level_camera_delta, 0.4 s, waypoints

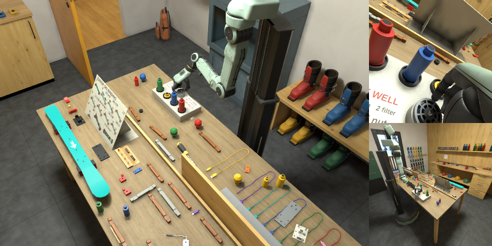R -25 1384 1696, -1 100 -2, -94 -2 -35, 40, tips 19 16 141, 20 97 142, 8 53 87, -13 48 77. Base. Camera 2298, 0 71 71, 100 0 0

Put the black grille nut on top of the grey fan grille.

R500460500500500500501t500500500i500500501m500500502r500500503 B500500500
